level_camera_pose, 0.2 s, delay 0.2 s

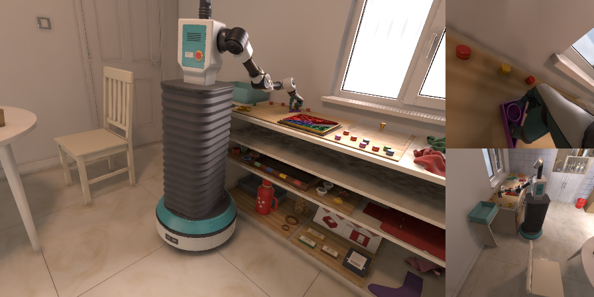R 569 387 1723, 2 100 0, 90 -2 43, 25, tips 15 19 124, 15 75 126, 7 44 74, -10 40 66, -21 39 59. Base. Camera 1215, 3 40 92, 100 -7 0
R642597681502600500590498543025t500500500i500500500m500500500r500500500l500500500 B500500500

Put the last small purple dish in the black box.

R642597681502600500590498543019t500505500i500493499
